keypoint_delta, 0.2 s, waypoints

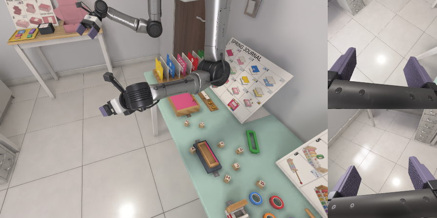R -451 350 925, -47 50 -73, -84 1 55, 94. L -196 436 431, -68 62 39, 60 17 78, 94. Base. Camera 1431, -1 73 68, 100 1 0

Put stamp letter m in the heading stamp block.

R500500500 L537524501540510507508506537 B500500500
